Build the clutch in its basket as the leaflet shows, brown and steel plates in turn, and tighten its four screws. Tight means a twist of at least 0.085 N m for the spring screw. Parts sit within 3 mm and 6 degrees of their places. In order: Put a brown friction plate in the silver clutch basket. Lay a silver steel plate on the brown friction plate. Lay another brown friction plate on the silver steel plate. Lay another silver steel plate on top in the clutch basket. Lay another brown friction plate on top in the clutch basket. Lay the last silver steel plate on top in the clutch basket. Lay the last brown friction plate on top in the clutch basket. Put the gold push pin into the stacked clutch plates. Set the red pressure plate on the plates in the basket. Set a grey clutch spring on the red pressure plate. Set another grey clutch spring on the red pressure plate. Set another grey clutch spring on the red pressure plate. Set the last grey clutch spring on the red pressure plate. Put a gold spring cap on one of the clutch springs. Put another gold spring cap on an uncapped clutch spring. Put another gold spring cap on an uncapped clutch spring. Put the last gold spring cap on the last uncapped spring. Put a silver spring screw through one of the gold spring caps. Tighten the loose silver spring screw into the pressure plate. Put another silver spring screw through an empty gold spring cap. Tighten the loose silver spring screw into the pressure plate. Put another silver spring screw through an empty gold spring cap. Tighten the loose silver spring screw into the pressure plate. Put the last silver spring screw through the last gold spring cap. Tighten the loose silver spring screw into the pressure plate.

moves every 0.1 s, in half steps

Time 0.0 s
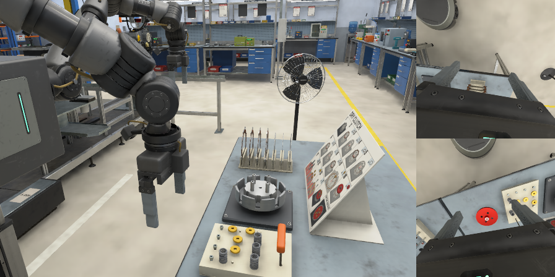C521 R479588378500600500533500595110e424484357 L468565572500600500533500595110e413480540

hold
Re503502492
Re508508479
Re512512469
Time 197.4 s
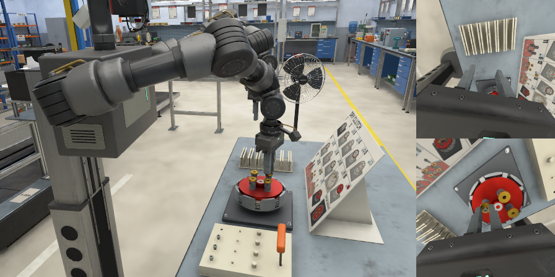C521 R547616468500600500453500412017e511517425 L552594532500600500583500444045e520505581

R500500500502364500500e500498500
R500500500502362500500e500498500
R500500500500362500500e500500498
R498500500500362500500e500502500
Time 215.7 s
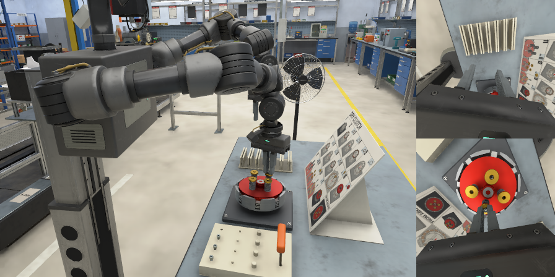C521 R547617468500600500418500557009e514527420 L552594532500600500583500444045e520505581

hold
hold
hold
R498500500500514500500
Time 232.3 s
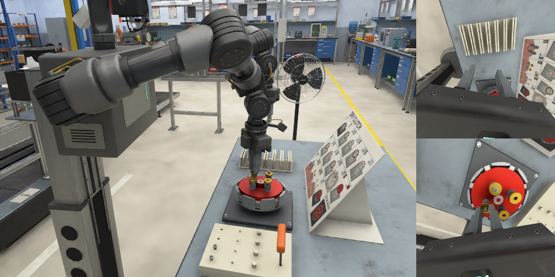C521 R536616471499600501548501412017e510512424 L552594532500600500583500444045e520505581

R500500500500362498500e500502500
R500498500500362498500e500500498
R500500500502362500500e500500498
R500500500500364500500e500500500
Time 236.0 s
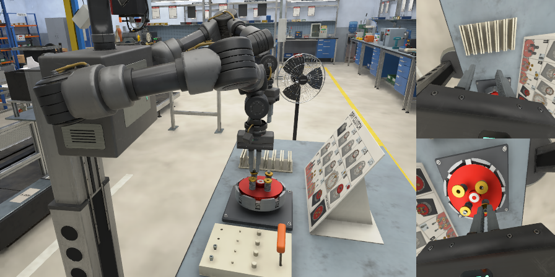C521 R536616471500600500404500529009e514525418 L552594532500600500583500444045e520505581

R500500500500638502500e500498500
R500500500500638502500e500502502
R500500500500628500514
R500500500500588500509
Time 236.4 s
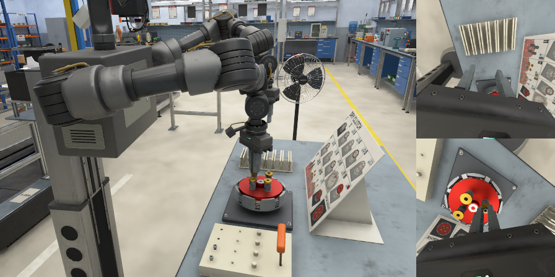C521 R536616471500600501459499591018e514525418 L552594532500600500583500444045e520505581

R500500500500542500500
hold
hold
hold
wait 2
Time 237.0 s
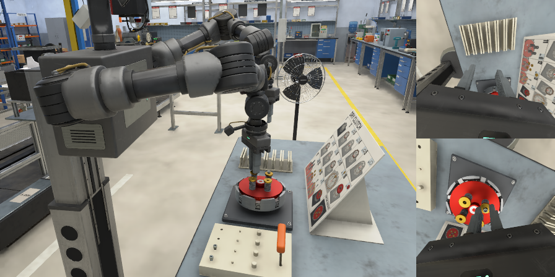C521 R536616471500600501468499595018e514527417 L552594532500600500583500444045e520505581

R500500500500450500500
R500498500500400500500
R498498500500366500500e493464513
R498498500500362500500
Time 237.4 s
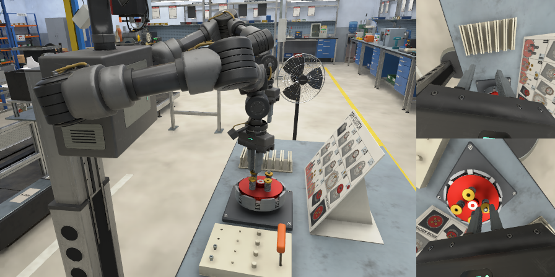C521 R536616471499600500426499568018e513524419 L552594532500600500583500444045e520505581

R498498500502362498500
R500498500502362498500
R500500498500362500500e491466513
R500500500500362500500
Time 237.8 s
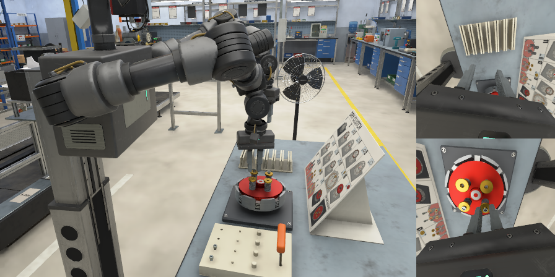C521 R536616471500600501401500485018e512517421 L552594532500600500583500444045e520505581

R500500500500362500500e488462523
R500500500502362498500e491474515
R500498500500360498500
R498500500500362500500e498496502
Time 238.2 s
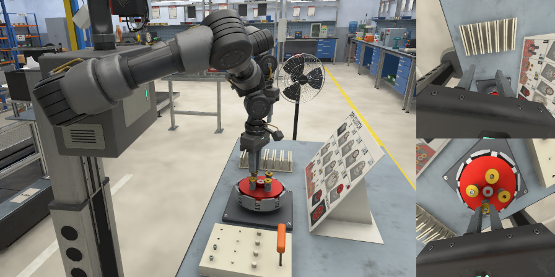C521 R536616471500600501450500413018e510512424 L552594532500600500583500444045e520505581

R500498498500362500500e500500502
R500500500502364500500e502504494
R502500500502364500500e502502496
R500500500500362500500e500500500
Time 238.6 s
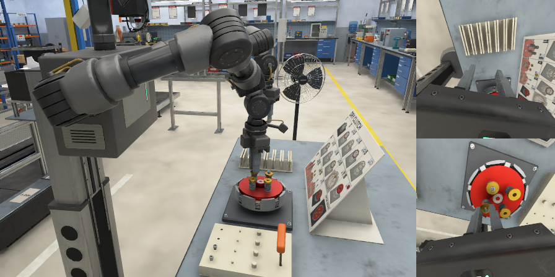C521 R536616471500600501536501407018e510512424 L552594532500600500583500444045e520505581

R498500500500362498500e500498500
R498500500500360498500e500500498
R500500500502362500500e500500498
R500500498500362500500e500500500
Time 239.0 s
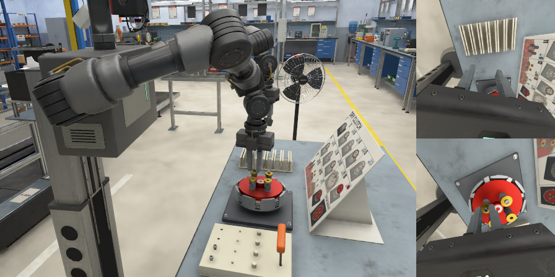C521 R536616471500600500595500470018e510512424 L552594532500600500583500444045e520505581

R500500498500362500500e500500498
R498498500500362500500e500500500
R500500500502364500500e500500500
R500500500502370500483
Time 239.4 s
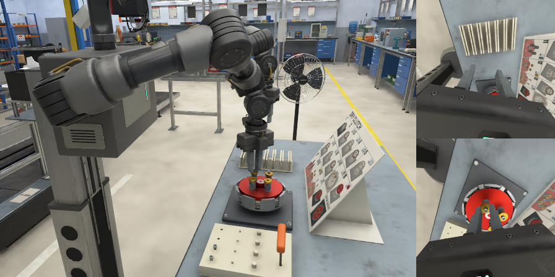C521 R536616471500600501583500556018e510512424 L552594532500600500583500444045e520505581

R500500500500412500500
hold
hold
hold
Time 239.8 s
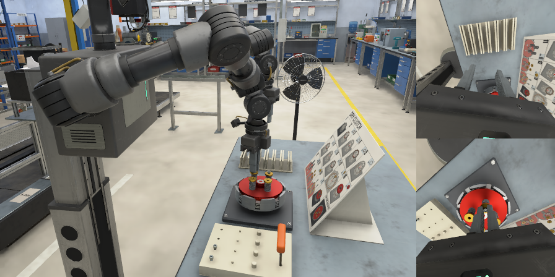C521 R536616471499600500556500583009e509510426 L552594532500600500583500444045e520505581

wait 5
R500498502
hold
hold
R500498502500550500500
R500498502500598500500
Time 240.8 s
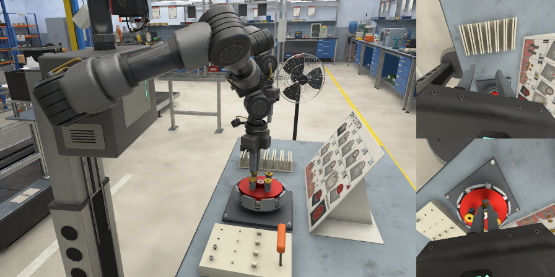C521 R536616471499600500562500578009e510511426 L552594532500600500583500444045e520505581

R500498502500634500500
R500498502500638500500
R500498502500640500500
R500498502500640500500
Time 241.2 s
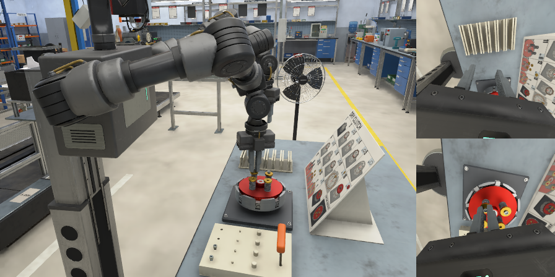C521 R536616471499600500600501504009e512517422 L552594532500600500583500444045e520505581

R500498502500640500500
R500498502500640500500
R500498502500640500500
R498498502500640500500e503516492
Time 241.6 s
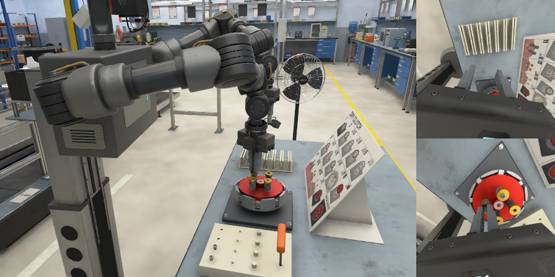C521 R536616471499600500565500424009e513524419 L552594532500600500583500444045e520505581

R498498502500640500500e502508496
R498498502500640500500e500498498
R498498502500640500500e500502498
R498498502500638500500e498494504
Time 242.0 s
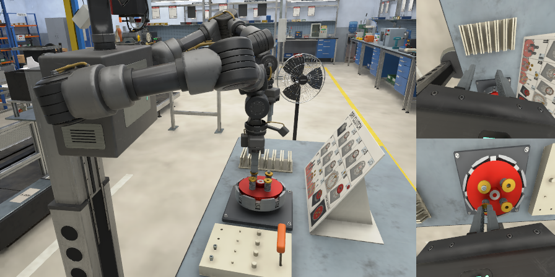C521 R536616471500600500480500402009e514525418 L552594532500600500583500444045e520505581

R498498502500636500500e500498500
R498498502500638502500e500498502
R498498502500638502500e500500500
R498498502500638502500e500502500
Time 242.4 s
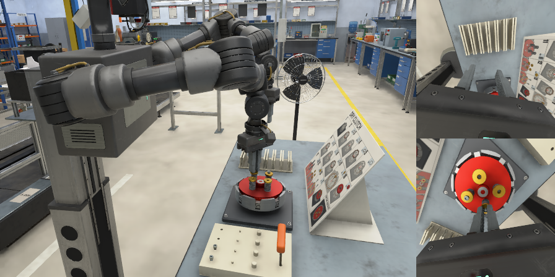C521 R536616471500600501411500454009e514524418 L552594532500600500583500444045e520505581

R500498502500638500500e500500502
R500498502500640500500e500500500
R500498502500638500500e500498500
R500498502500638502500e500502502
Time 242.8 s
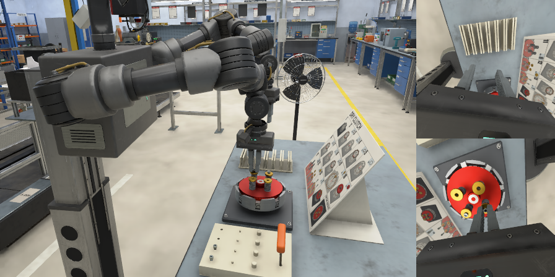C521 R536616471500600500408500540009e514525418 L552594532500600500583500444045e520505581

R500498502500638502500e500500500
R500498502500630500514
R500498502500588500508e502508496
R498500500500542500500
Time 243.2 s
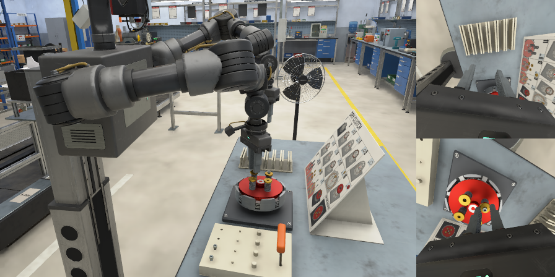C521 R536616471500600500465500594019e514526418 L552594532500600500583500444045e520505581

hold
hold
R500500500
hold
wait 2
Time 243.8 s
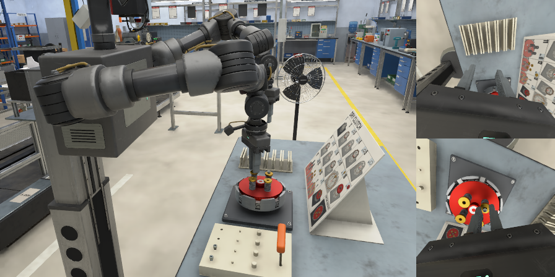C521 R536616471500600500470500595017e514526418 L552594532500600500583500444045e520505581

R500500500500450500500
R500500500500400500500e494474506
R500498498500366500500
R498498500502362500500
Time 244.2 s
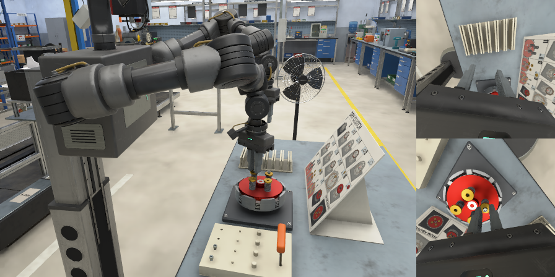C521 R536616471500600500427500569017e513522419 L552594532500600500583500444045e520505581

R498498500502362500500e491462513
R500500500502362498500
R500500498500362498500
R500500500500360498500
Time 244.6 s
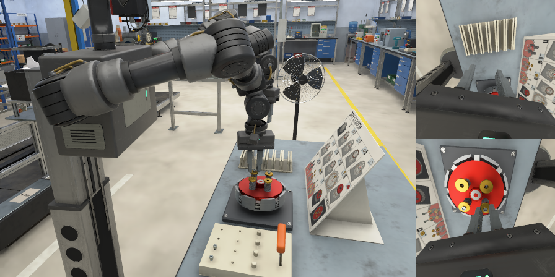C521 R536616471500600501401500486017e512516422 L552594532500600500583500444045e520505581

R500498500500362500500
R500500500500362500500
R500500500500362500500e496492504
R500500500502362498500e500500498
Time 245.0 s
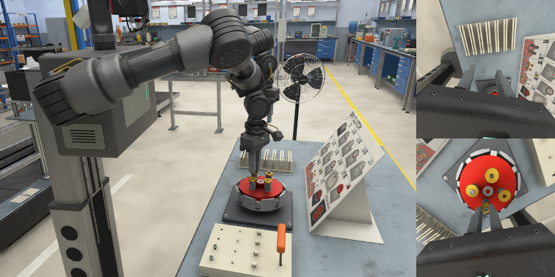C521 R536616471500600500449500414017e510512425 L552594532500600500583500444045e520505581

R500498498502362500500e502504494
R500500498500362500500e500498500
R500500500500362500500e500498502
R498500502500362498500e500500500
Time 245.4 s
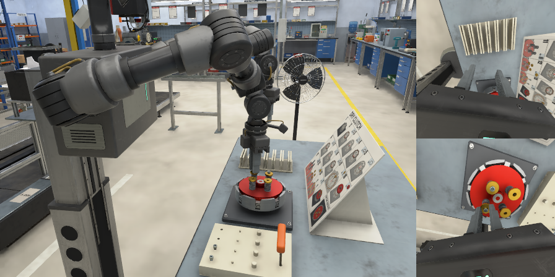C521 R536616471499600500535500406017e510512425 L552594532500600500583500444045e520505581

R500500500502362498500e502504496
R500500498502360500500e500500498
R500500498500362500500e500500500
R500500500500362500500e500500502
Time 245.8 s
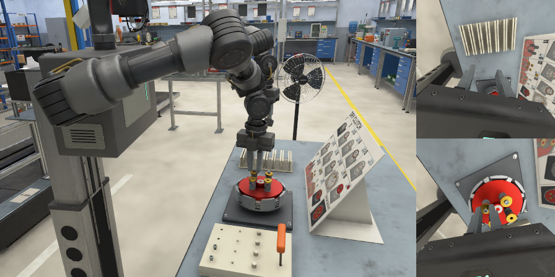C521 R536616471500600501595501469017e510512424 L552594532500600500583500444045e520505581

R498500502500362498500e500500500
R500498500502362500500e500498500
R500500500500362500500e500502498
R500498498500370500483
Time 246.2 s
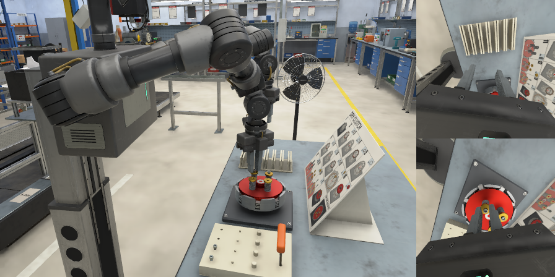C521 R536616471500600501584500555017e510512424 L552594532500600500583500444045e520505581

R500500500500412500500
R500498500500460500500
hold
hold
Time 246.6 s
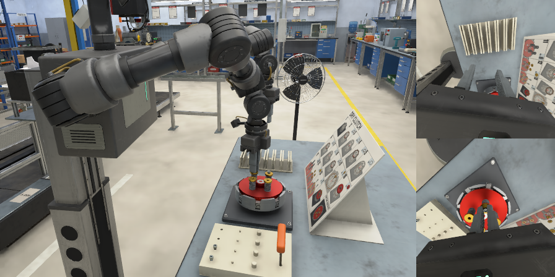C521 R536616471500600500556500583009e510511425 L552594532500600500583500444045e520505581

hold
hold
R500500502500550500500
R500500502500600500500
R500500502500634500500
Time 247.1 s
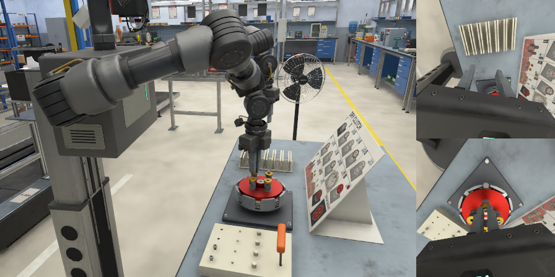C521 R536616471500600500577500564009e510513424 L552594532500600500583500444045e520505581

R500500502502640500500
R500500502502640500500
R500500502500640500500
R500500502500638500500
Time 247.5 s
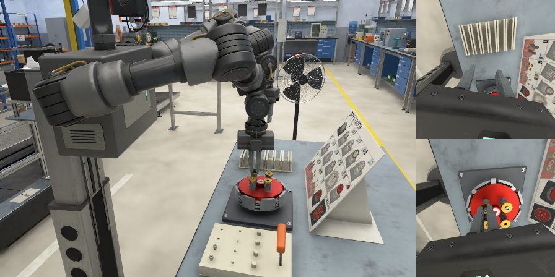C521 R536616471500600500598500480009e513520420 L552594532500600500583500444045e520505581

R500500502500640500500
R500500502500640500500e505524490
R498500502500640500500e503516492
R498500502500640500500e500500500
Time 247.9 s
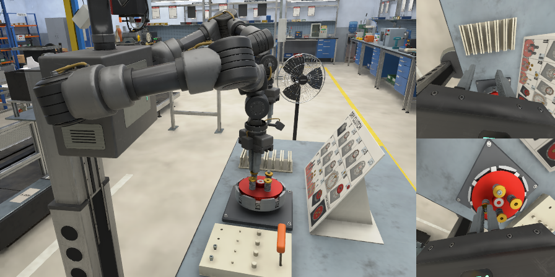C521 R536616471500600500546500411009e514525418 L552594532500600500583500444045e520505581

R498500502500640500500e500500500
R498500502500638500500e500498498
R498500502500638502500e502508496
R498500502500638502500e500502500
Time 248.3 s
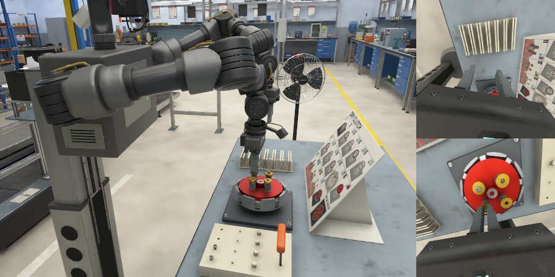C521 R536616471500600500458500409009e514525418 L552594532500600500583500444045e520505581

R498500502500636502500e500502500
R498500502500636500500e500500500
R498500502500638500500e500498502
R498500502500638500500e500500500
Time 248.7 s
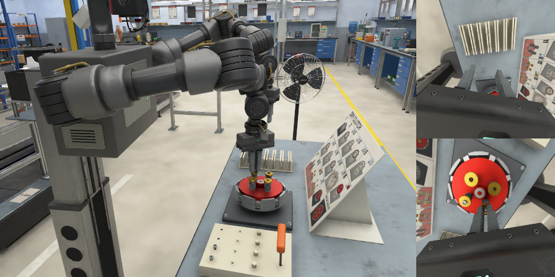C521 R536616471500600500403500476009e514525418 L552594532500600500583500444045e520505581

R498500502500638502500e500502502
R500500502500638502500e500504500
R500500502500638502500e500500500
R500500502500638500500e500502500
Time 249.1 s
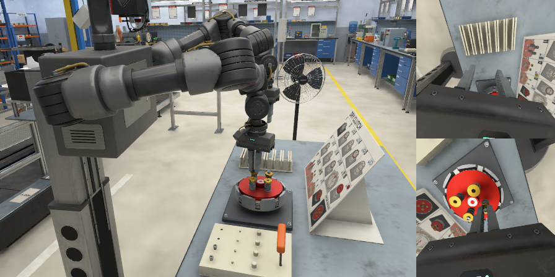C521 R536616471499600500420499561009e514525418 L552594532500600500583500444045e520505581

R500500502500630500514
R500500502500588500508
hold
hold
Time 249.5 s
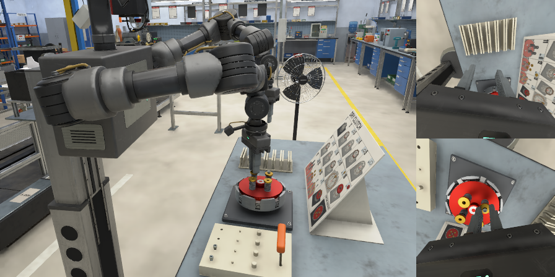C521 R536616471499600500470499595017e514527418 L552594532500600500583500444045e520505581

hold
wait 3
R500500498
hold
hold
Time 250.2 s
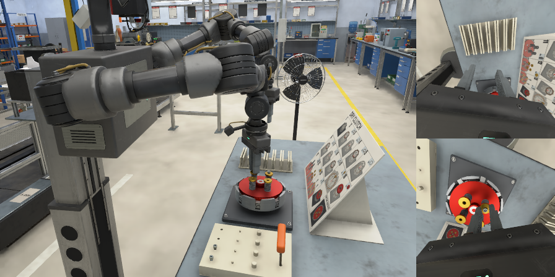C521 R536616471500600500470500595017e514527417 L552594532500600500583500444045e520505581

hold
R500500500500452500500
R500500500500402500500
R500500500502366500500e495468508
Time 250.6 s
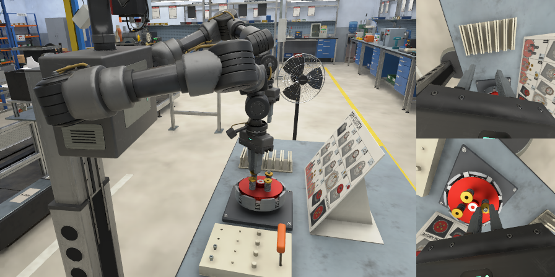C521 R536616471500600500436500577017e514526418 L552594532500600500583500444045e520505581

R498500500502362500500
R498498500502360498500
R498500500500360498500e491464517
R500498500500362498500
